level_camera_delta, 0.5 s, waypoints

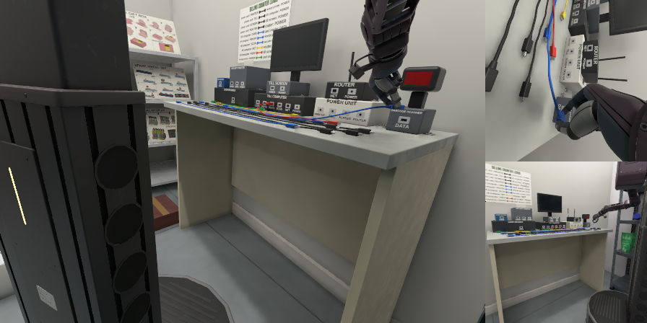R 358 14 539, 64 76 -6, 9 0 100, 5, tips 13 27 103, 14 51 105, 6 38 53, -9 36 47, -18 35 43. Base. Camera 939, 2 31 95, 100 -6 0

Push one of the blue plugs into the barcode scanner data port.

R520498495501454501495t500505499i500493498m500500499r500500500l501499501
